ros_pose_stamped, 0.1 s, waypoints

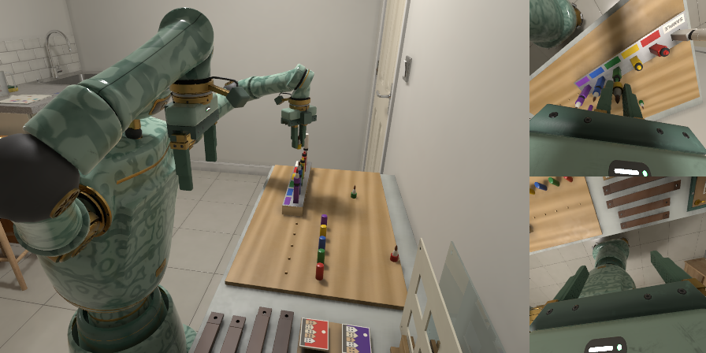R 378 -164 341, 0 0 -100, 0 -100 0, 110. L 495 393 193, 1 -1 -100, 71 71 0, 18. Base. Camera 602 -685 590, -18 88 -43, 98 20 -1
right_pose: {position: {x: 0.3778, y: -0.1645, z: 0.3411}, orientation: {x: -1.000, y: 0.000, z: 0.001, w: 0.000}}
right_gripper: {position: 0.1100}
left_pose: {position: {x: 0.4953, y: 0.3928, z: 0.1925}, orientation: {x: 0.381, y: 0.924, z: -0.001, w: 0.006}}
left_gripper: {position: 0.0179}
base: {forward: 0.0000, left: 0.0000, turn_left: 0.000}

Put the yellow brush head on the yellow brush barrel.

right_pose: {position: {x: 0.3775, y: -0.1646, z: 0.3412}, orientation: {x: -1.000, y: 0.000, z: 0.001, w: 0.000}}
left_pose: {position: {x: 0.4985, y: 0.4091, z: 0.2036}, orientation: {x: 0.341, y: 0.940, z: -0.001, w: 0.005}}
left_gripper: {position: 0.0128}
base: {forward: -0.0010, left: 0.0007, turn_left: 0.000}
